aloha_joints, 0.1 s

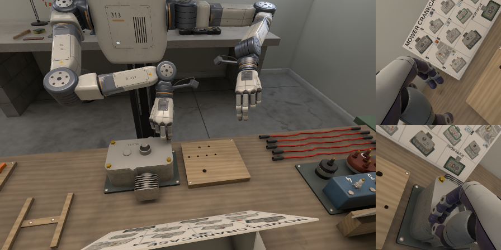R joints 64 0 -89 100 26 -107 103, 455 108 115, 4 0 -100, 98 -21 4, 0, tips 15 43 121, 23 51 123, 6 59 125, -10 43 56, -23 42 51. L joints 87 93 -99 127 51 -34 24, 489 362 218, 32 10 -94, -86 44 -25, 50, tips 15 -15 124, 24 -79 126, 6 -79 125, -10 -40 66, -21 -39 60. Torso joints 784. Base. Camera 991 80 604, -76 14 -63, 16 99 3
[1.527, 1.617, -1.724, 2.220, 0.898, -0.599, 0.423, 0.52, 0.015, -0.015, 0.124, 0.024, -0.079, 0.126, 0.006, -0.079, 0.125, -0.010, -0.040, 0.066, -0.021, -0.039, 0.060, 1.111, -0.006, -1.554, 1.743, 0.454, -1.871, 1.806, 0.00, 0.015, 0.043, 0.121, 0.023, 0.051, 0.123, 0.006, 0.059, 0.125, -0.010, 0.043, 0.056, -0.023, 0.042, 0.051, 0.784, 0.000, 0.000, 0.000]

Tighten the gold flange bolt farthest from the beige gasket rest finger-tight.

[1.528, 1.611, -1.723, 2.217, 0.899, -0.602, 0.424, 0.52, 0.015, -0.015, 0.124, 0.023, -0.080, 0.126, 0.006, -0.080, 0.125, -0.010, -0.040, 0.065, -0.021, -0.039, 0.059, 1.105, 0.004, -1.561, 1.736, 0.449, -1.864, 1.808, 0.00, 0.016, 0.044, 0.121, 0.023, 0.053, 0.124, 0.006, 0.055, 0.124, -0.010, 0.043, 0.057, -0.022, 0.041, 0.052, 0.783, 0.000, 0.000, 0.000]
